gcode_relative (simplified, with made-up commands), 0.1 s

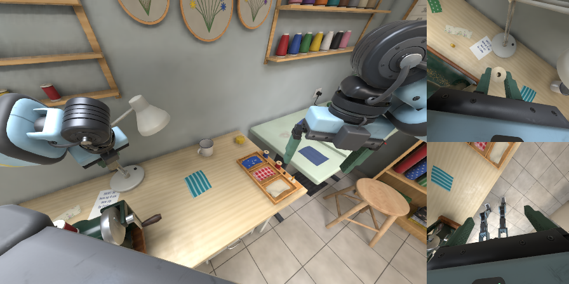R 403 -158 412, 0 0 -100, 0 -100 0, 110. L 361 401 325, 22 45 -86, 90 -43 0, 29. Base. Camera 142 20 653, 74 17 -65, 22 -97 0

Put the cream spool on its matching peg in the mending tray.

T2 G91 G1 X0.0 Y0.0 Z0.0 A0.0 B0.0 C0.0 S24.2
M100 (base) 15.3 -16.6 -0.6
